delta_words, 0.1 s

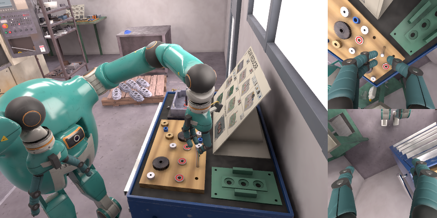R -304 461 388, 0 100 0, 60 0 80, 126, tips 0 -75 146, 12 74 147, -12 74 147. L 63 461 522, -3 99 10, 49 10 -87, 20, tips 0 19 145, 12 -18 147, -12 -18 146. Base. Camera 1534, -4 52 85, 100 8 0

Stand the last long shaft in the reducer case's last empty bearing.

R right 0 L right 1 down 30 near 1 ccw 1t500500500i500501500m500500500 B500500500
